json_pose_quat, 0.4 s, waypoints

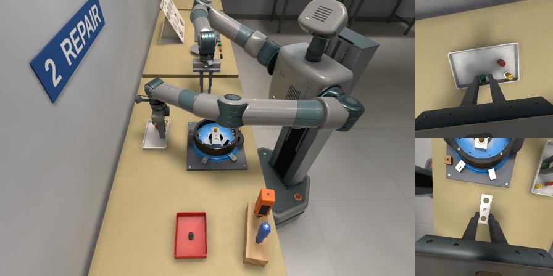R 406 -269 138, 0 1 -100, 93 -36 0, 28. L 676 -163 29, 0 0 -100, -37 -93 0, 28. Base. Camera 809 615 839, -29 -61 -74, -92 40 3
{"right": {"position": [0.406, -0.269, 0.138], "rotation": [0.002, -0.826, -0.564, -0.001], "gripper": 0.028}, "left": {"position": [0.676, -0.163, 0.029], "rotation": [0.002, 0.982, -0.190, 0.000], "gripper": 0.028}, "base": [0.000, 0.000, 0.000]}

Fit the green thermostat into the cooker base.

{"right": {"gripper": 0.000}, "left": {"position": [0.676, -0.162, 0.027], "rotation": [0.002, 0.983, -0.186, -0.001], "gripper": 0.000}}
